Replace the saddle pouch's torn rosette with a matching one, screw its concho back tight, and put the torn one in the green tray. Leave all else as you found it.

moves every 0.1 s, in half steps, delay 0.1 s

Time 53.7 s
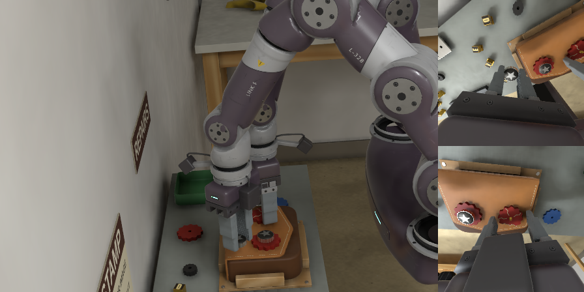C527 R505696563501600500475500597064e536575571 L492683522500600500563500578029e532572505

hold
hold
hold
hold
R502498499500498500483
hold
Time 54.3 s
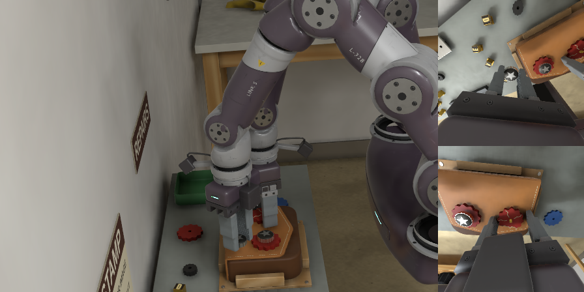C527 R506697562500600500474500597051e534576570 L492683522500600500563500578029e532572505

hold
hold
R502498499501500502494
hold
hold
hold
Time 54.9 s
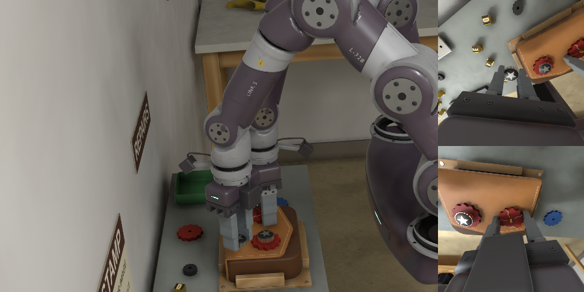C527 R506697562500600501474499596052e535576570 L492683522500600500563500578029e532572505

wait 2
R502484499
R503466501499502498500
R497450508499504498500
R489444520500506500500
R472454550500508500500
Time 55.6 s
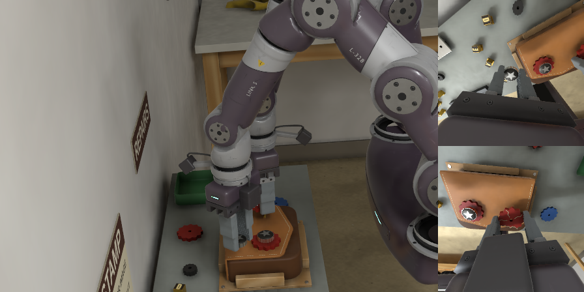C527 R504688564500600500476500597052e541571573 L492683522500600500563500578029e532572505

R454468578500508500500
R441482593500500500500
R437492599502492499500
R438496601503488501500
R439500602503484503500
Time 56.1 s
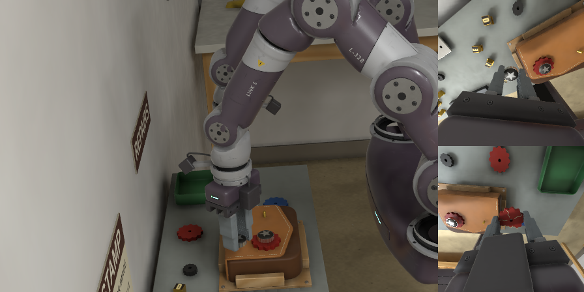C527 R491683585501600498475502597052e536572583 L492683522500600500563500578029e532572505

R439506602503480503500
R439514598503478501500
R444528589503474501500
R453540576503470501500
R469546552503466501500
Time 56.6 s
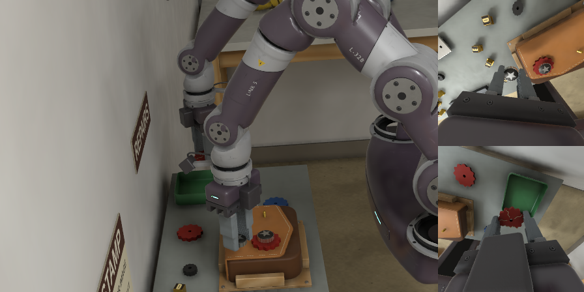C527 R475688611501600498456502590052e525581596 L492683523500600500563500578029e533572505

R481548531503462503500
R491538515502464504500
R498528505501472502500
R500514500501484502500
hold
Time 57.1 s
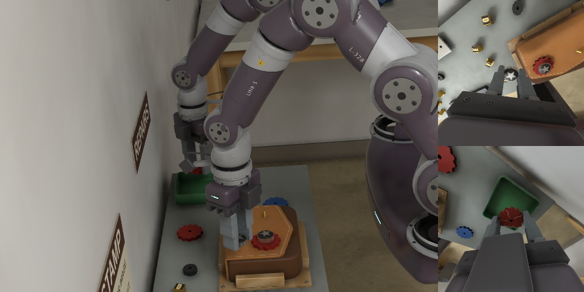C527 R470698617500600499432501573052e518591602 L492683523500600500563500578029e533572505

hold
hold
L502498499
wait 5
R501498497
hold
hold
hold
R499514494
R497530488
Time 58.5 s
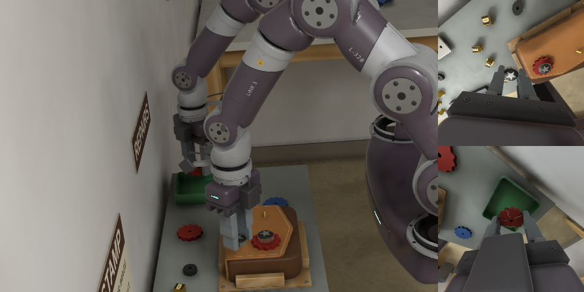C527 R470699617500600499431500572052e517592602 L492683523500600500563500578029e533572505

R496546491500498500500
R498552496
R501544497
R502528499
R502512499
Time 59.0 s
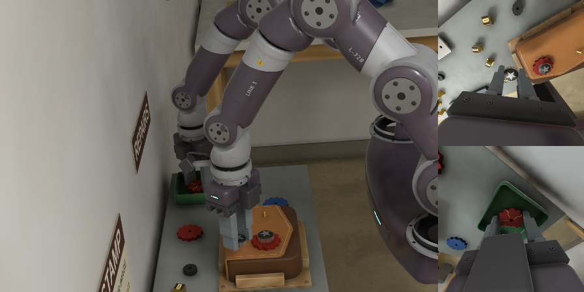C527 R469710616500600499430501572052e513599602 L492683523500600500563500578029e533572505

hold
hold
hold
hold
R503500497500500500510
R503500497500500500507
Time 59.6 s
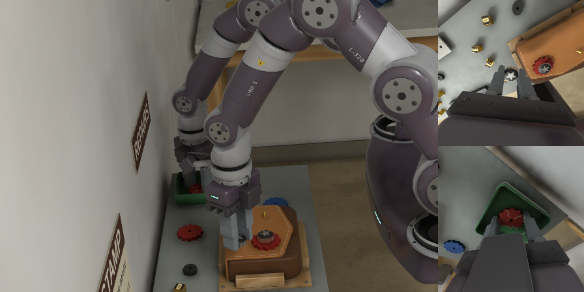C527 R469712616500600499430501572052e513600603 L492683523500600500563500578029e533572505

hold
R502498499
R502490499
R502474499
R501454497503500501500
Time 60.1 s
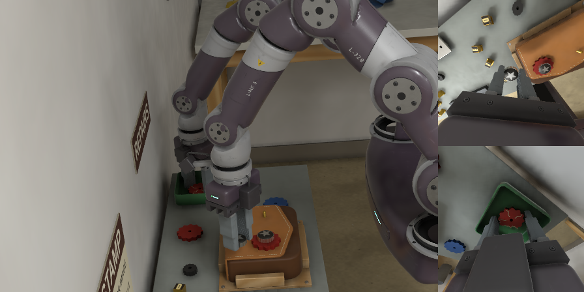C527 R470710616500600499430501572059e513599602 L492683523500600500563500578029e533572505

R502438495503498501500
R501434473500502500500
R498442437500506500500
R495460408502512499500
R492478391500520500500
